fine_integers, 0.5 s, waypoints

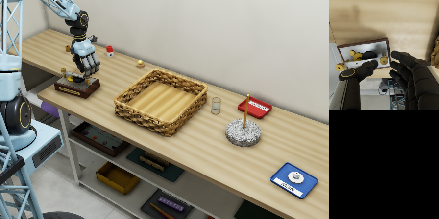R 646 156 932, 0 0 -100, -16 -99 0, 31, tips 0 -28 176, 30 26 178, 0 26 178, -30 27 178. Base. Camera -546 -991 1887, 69 40 -60, 49 -87 -2
64579,15616,93178,31293,-2509,46,3117,0,-2822,17551,3034,2627,17777,0,2625,17777,-3034,2687,17759,0,0,0

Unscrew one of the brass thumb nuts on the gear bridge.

64628,15660,91897,31282,-2512,150,2701,0,-2763,17560,3034,2563,17835,0,2560,17835,-3034,2604,17816,0,0,0
